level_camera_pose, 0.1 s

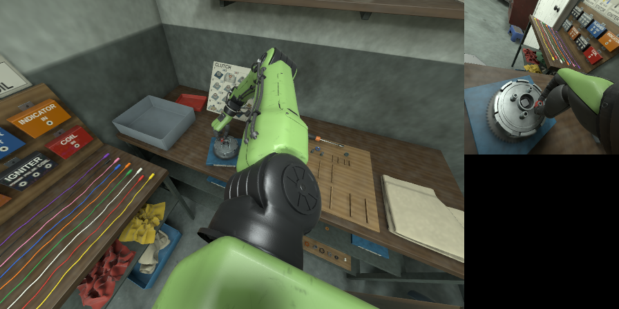R -52 576 555, 0 100 0, -86 0 -50, 4, tips 15 33 125, 15 60 126, 7 44 67, -10 41 59. Base. Head -66 52. Camera 666, 0 79 61, 100 0 0
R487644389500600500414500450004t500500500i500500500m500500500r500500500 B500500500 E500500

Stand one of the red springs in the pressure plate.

R487644389500600500414500450000t500501499
